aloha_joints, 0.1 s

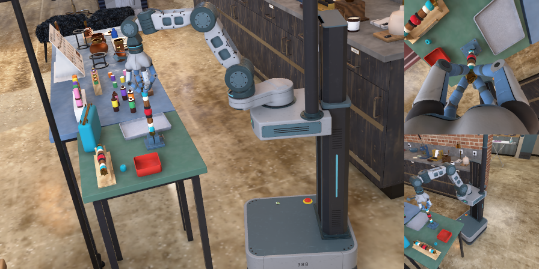R joints -28 33 17 82 0 81 145, 605 46 264, 0 0 -100, -86 -51 0, 19, tips 0 -19 154, 19 0 154, 0 19 154, -19 0 155. Torso joints 567. Base. Camera 173 1872 1013, 10 -87 -47, -99 -5 -12
[-0.494, 0.578, 0.305, 1.436, -0.002, 1.406, 2.527, 0.12, 0.000, -0.019, 0.154, 0.019, 0.000, 0.154, 0.000, 0.019, 0.154, -0.019, 0.000, 0.155, 0.567, 0.000, 0.000, 0.000]

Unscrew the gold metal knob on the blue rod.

[-0.435, 0.494, 0.285, 1.456, 0.012, 1.404, 2.049, 0.03, 0.000, -0.007, 0.147, -0.003, 0.000, 0.141, 0.000, -0.004, 0.141, 0.005, 0.000, 0.140, 0.567, 0.000, 0.000, 0.000]
